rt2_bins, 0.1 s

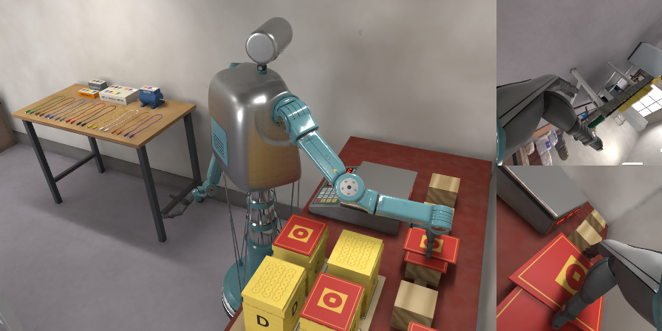R 371 -616 890, 2 -3 -100, 79 61 -1, 96, tips 15 -25 117, 21 117 119, 4 116 120. L -380 237 739, -92 2 39, 39 2 92, 96, tips 15 12 123, 21 -106 124, 4 -106 125. Base. Camera -570 -1356 1933, 30 78 -54, 91 -40 -7

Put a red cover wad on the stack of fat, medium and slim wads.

0 128 128 128 128 128 128 0 128 128 128 128 128 128 128 128 128 128 128 128 128 128 128 0 128 128 128 128 128 128 128 128 128 128 128 128
